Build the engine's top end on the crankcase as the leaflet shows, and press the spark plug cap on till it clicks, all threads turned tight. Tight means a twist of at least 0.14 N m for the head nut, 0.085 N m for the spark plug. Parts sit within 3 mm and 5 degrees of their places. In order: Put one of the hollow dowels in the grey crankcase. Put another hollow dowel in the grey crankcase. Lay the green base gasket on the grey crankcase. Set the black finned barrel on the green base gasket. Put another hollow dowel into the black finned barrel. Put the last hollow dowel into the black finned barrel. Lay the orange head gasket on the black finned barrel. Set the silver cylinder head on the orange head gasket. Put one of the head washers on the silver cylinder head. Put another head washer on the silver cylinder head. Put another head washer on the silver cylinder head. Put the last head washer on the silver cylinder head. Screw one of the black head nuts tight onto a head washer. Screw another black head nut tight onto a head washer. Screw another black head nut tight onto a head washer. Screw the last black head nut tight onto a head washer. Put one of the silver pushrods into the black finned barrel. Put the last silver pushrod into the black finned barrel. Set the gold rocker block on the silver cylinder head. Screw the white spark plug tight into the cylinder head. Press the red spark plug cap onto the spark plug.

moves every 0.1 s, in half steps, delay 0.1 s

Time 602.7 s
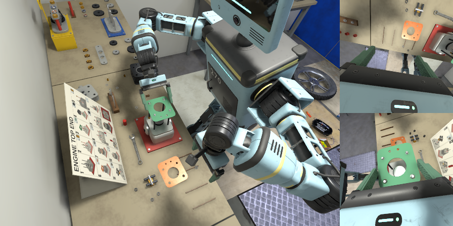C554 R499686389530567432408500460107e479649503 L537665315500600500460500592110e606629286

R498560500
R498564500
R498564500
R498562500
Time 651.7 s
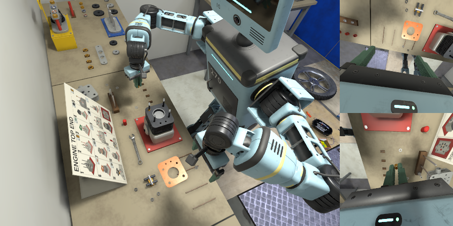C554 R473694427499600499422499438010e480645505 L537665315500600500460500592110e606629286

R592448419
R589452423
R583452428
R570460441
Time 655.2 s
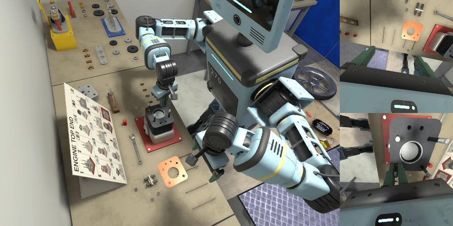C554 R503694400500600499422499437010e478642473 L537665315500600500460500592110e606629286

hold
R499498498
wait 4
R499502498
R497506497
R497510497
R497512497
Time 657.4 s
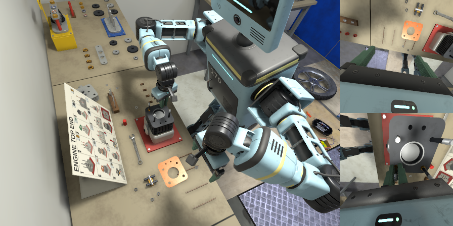C554 R503697400500600500422500437018e478644473 L538665315500600500460500592110e606629286

hold
R500500500
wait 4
R501502502
hold
hold
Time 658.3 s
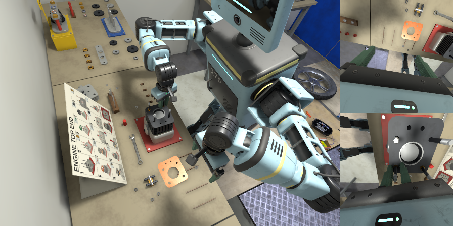C554 R503697400500600500422500438020e478644473 L537665315500600500460500592110e606629286

hold
R500482500 L495514505500490500500
R500462500 L489530510500476500500
R500442498 L482550516500452500500
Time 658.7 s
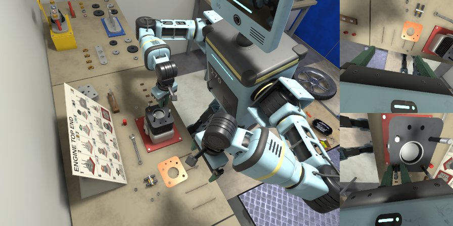C554 R503693400500600499422500438020e478642473 L536668316500600500453500588110e605630286

R500434500 L474566521500432500500
R500438500 L474570521500418500500
R497452503 L477564519500412500500e472504504
R489466522 L479558518500408500500
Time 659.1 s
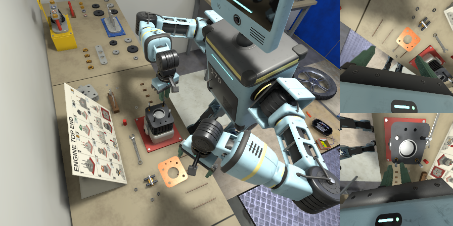C554 R503681400500600499422500438020e479635472 L531682321501600500412501548110e600632287

R478474548 L479552518500408500500
R462480581 L482550516500408498500
R450478605 L484544515500408500500
R445480618 L486542515500408500500e481504504
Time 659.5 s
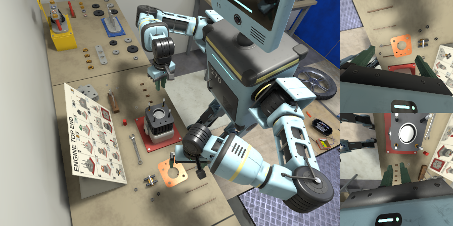C554 R495675416500600499422499438020e478634490 L527693324502600500402502482110e594635287

R446480621 L487540513500408500500
R444482620e530502621 L487536509500408500500
R442482620e540504617 L487536509502408500500
R445484618e545506603 L489534510502408500500
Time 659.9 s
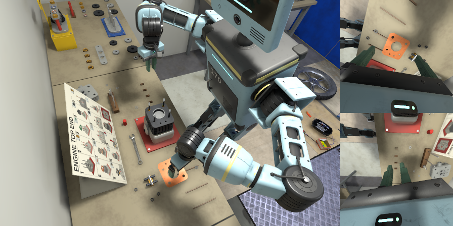C554 R483671442500600500422500438020e484636516 L525702326502600502435502424110e590636288

R448484611 L489532510502406500500
R457488592 L491534510502406499500e487506503
R464488572 L487528509502408500500
R476494550 L488528507500408500500
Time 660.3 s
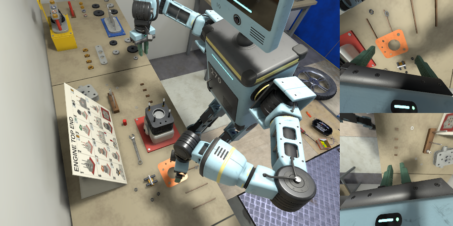C554 R473668462500600500422500438020e493637532 L522708329500600504499504400110e587638289

R484498533500498500500 L492530506500408500500
R492498517 L492528506501408502500
L493526504501408502500e491508502
L493526504502408500500e489506503
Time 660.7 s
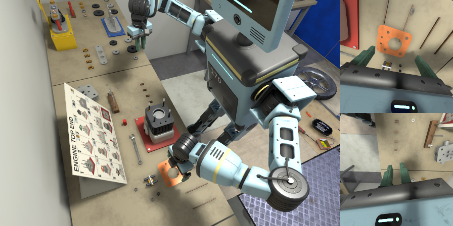C554 R471668467500600500422500437020e495638535 L520714330497600503563504422110e585641289

L491524504500408500500e489508503
L493524504500408500500e489510503
L495526505500406500500e487512503
L495526503500406502500e489512503
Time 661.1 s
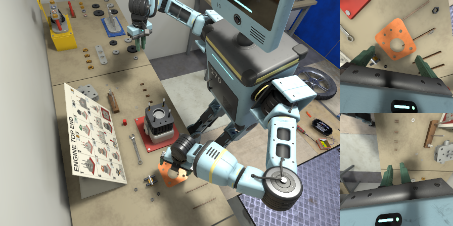C554 R471668467500600500422500437020e495638535 L519720331496600501598504481110e582643290

L495524503500410502500e489512503
L498524501500420502500e491514504
L500526500500434500500e493516502
L498524500502462500500e493512502
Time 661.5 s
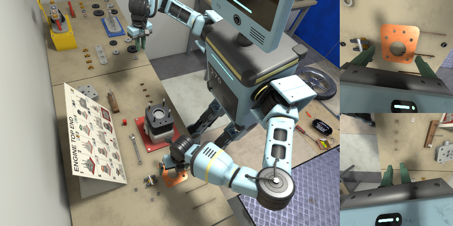C554 R471668467500600500422500437020e495638535 L518724331495600498594505534110e581645290

L500526500500486500500
L500516500
hold
hold
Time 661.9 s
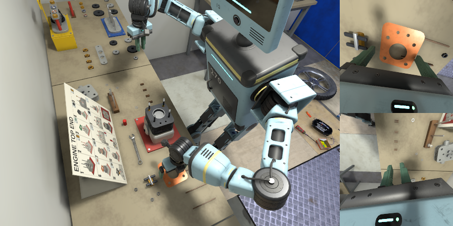C554 R471668467500600500422500437020e495638535 L518729331495600497589505545110e579647291

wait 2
L501500502
L502502507502502500500
L504504509
L504506509502502500500
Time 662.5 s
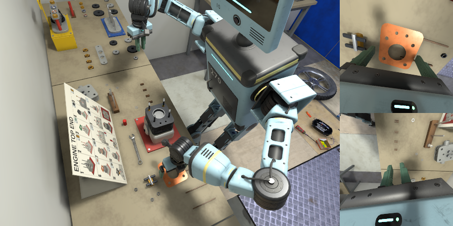C554 R471668467500600500422500437020e495638535 L519729332495600498590505544110e579648291

L501508506
L500510502
L500510500
L500510500
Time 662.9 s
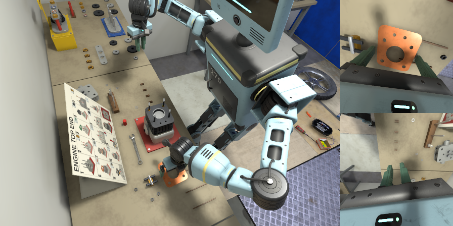C554 R471668467500600500422500437020e495638535 L519731333495600499590505543110e579649291

L500512500
L500512500
L500512500
L500510500
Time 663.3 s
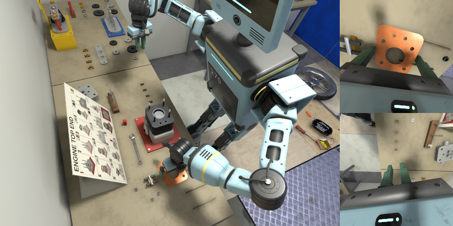C554 R471668467500600500422500437020e495638535 L519733333495600499590505543110e579650291

L500510500
L500500500
hold
hold
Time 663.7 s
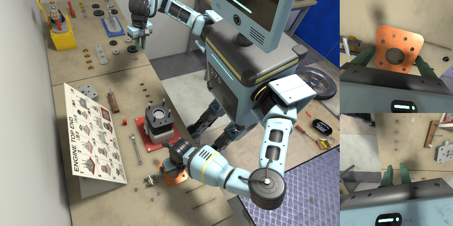C554 R471668467500600500422500437020e495638535 L519734333496600499590504543110e579650291

hold
hold
hold
L496500499
L492502498
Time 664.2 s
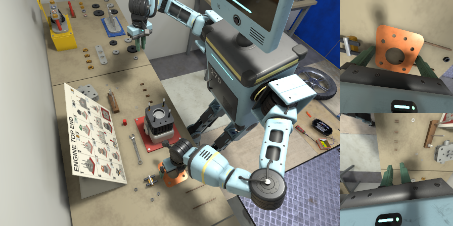C554 R471668467500600500422500437020e495638535 L519734333495600499590505543110e579650291

L494502499500500498500
L496504499503500497500
L500508500503500495500
L500508500501500494500
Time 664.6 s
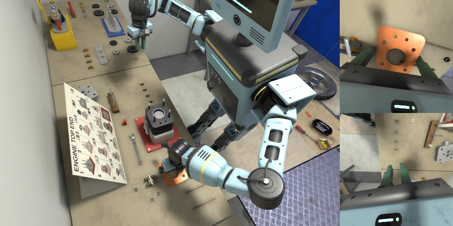C554 R471668467500600500422500437020e495638535 L518734333498600500590502543110e577651292

L500508500
hold
hold
L500506500502500500495
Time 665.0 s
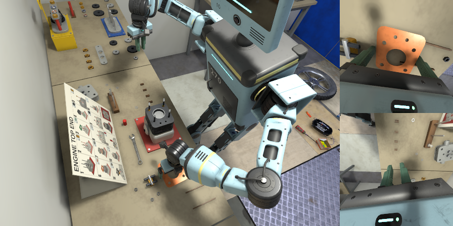C554 R471668467500600500422500437020e495638535 L518734333500600500590500543110e576651292

hold
L500506498500500500495
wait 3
L502488499
L502464500500502500500
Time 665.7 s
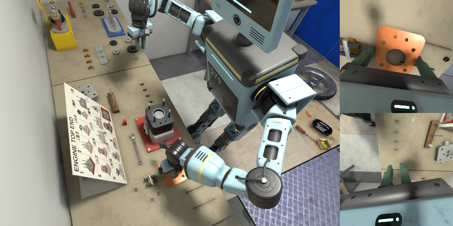C554 R471668467500600500422500437020e495638535 L518734333500600501590500543107e577650292

L500430502500518500495
L498414501500532500500
L498444501500524500495
L500482502500510500496
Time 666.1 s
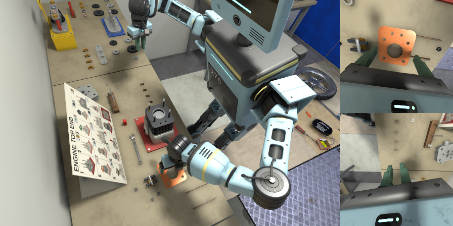C554 R471668467500600500422500437020e495638535 L518720333499600501596500529097e579644291

hold
hold
L499508498500494502515
L497520497499486504500
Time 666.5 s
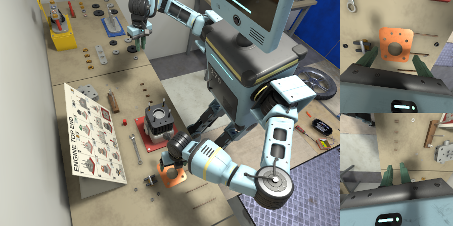C554 R471668467500600500422500437020e495638535 L518720333499600500596500528095e579645291

L497532497497482505500
L499538498497482505500
L499534498497488505500
L500524500
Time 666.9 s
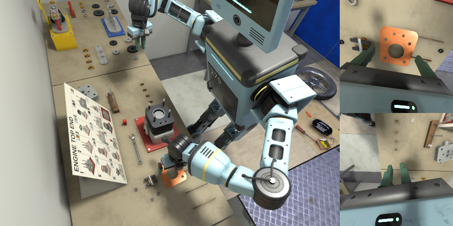C554 R471668467500600500422500437020e495638535 L517726333496600498592504539110e579648291

L500512500
hold
hold
hold
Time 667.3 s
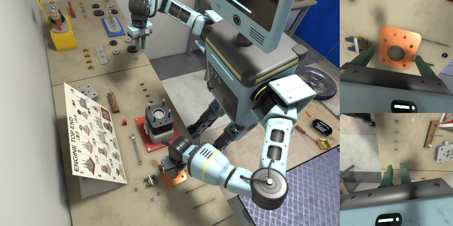C554 R471668467500600500422500437020e495638535 L517729332495600497591506540110e579649291

hold
L500502500500498498500
L500506500503494497500
L502510500
L502510500500498498500
L500510498
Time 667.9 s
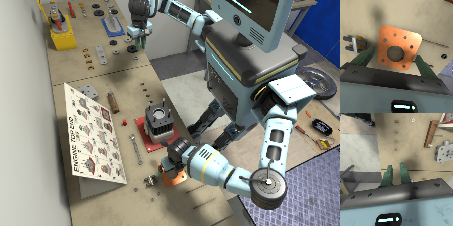C554 R471668467500600500422500437020e495638535 L517730332497600499590504543110e578650291

L500512500
L500512500
L500512500
L500512500
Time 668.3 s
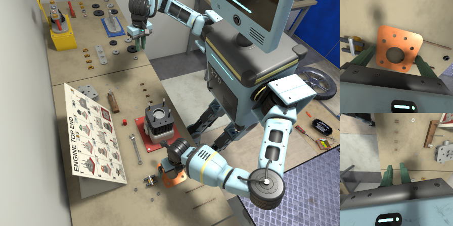C554 R471668467500600500422500437020e495638535 L517732332497600498590503543110e578651291

L500512500
L500510500
L500500500
hold
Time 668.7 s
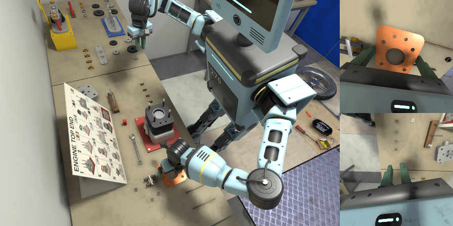C554 R471668467500600500422500437020e495638535 L517734332498600499590503543110e577652292

hold
hold
hold
hold
L497500497
